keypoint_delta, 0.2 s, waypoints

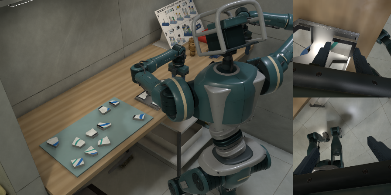R 415 768 1378, 0 100 0, 93 0 37, 110. L 126 987 1472, 0 100 0, 75 0 -66, 51. Base. Camera 1033, -3 59 81, 100 6 0

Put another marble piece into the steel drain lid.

R500500500 L501502501495500504507500496 B500500500
